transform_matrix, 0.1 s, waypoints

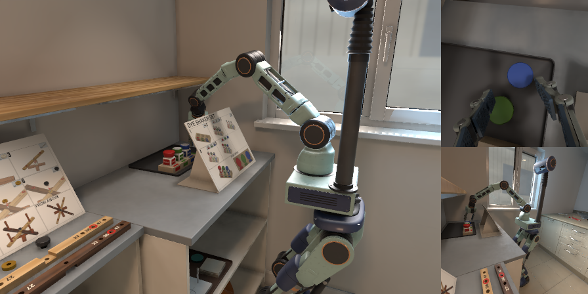R 651 -274 75, 19 -43 -88, -91 -42 0, 69. Base. Camera -112 1197 534, 38 -88 -28, -92 -40 1
matrix: 0.369 -0.909 0.194 0.651 -0.800 -0.417 -0.432 -0.274 0.473 0.004 -0.881 0.075; gripper: 0.069
base: 0.000 0.000 0.000

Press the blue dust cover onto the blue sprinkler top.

matrix: 0.350 -0.919 0.183 0.649 -0.813 -0.395 -0.427 -0.288 0.465 0.001 -0.885 0.067
